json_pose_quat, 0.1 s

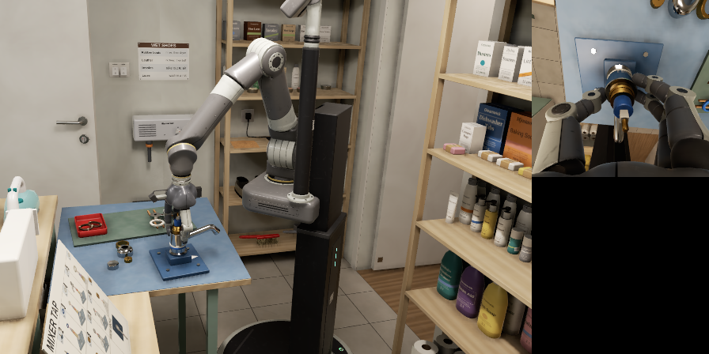R 258 392 112, 4 -4 -100, 75 -66 5, 41, tips 0 -33 175, 30 27 177, 0 31 178, -30 102 174. Base. Camera -563 1661 834, 37 -87 -33, -91 -40 5
{"arm": {"position": [0.258, 0.392, 0.112], "rotation": [0.024, 0.910, 0.414, 0.008], "gripper": 0.041, "thumb": [0.000, -0.033, 0.175], "index": [0.030, 0.027, 0.177], "middle": [0.000, 0.031, 0.178], "ring": [-0.030, 0.102, 0.174]}, "base": [0.000, 0.000, 0.000]}

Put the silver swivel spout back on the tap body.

{"arm": {"position": [0.257, 0.392, 0.113], "rotation": [0.025, 0.910, 0.414, 0.007], "gripper": 0.044, "thumb": [0.000, -0.035, 0.175], "index": [0.030, 0.028, 0.177], "middle": [0.000, 0.034, 0.178], "ring": [-0.030, 0.104, 0.174]}}
